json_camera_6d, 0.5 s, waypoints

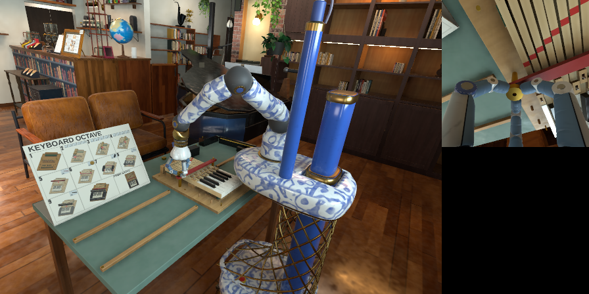R -187 128 1151, -8 92 39, 100 9 -1, 20, tips 0 -19 132, 14 9 132, -15 10 132. Base. Camera 650, 8 -92 -38
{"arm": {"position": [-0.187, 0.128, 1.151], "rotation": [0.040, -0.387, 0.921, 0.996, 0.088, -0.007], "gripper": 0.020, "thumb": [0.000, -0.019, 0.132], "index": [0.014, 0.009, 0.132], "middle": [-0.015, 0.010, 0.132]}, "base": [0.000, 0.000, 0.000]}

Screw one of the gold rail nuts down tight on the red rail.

{"arm": {"position": [-0.188, 0.127, 1.151], "rotation": [-0.495, -0.375, 0.784, 0.865, -0.130, 0.484], "gripper": 0.027, "thumb": [0.000, -0.023, 0.132], "index": [0.017, 0.011, 0.132], "middle": [-0.018, 0.012, 0.132]}, "base": [0.000, 0.000, 0.000]}
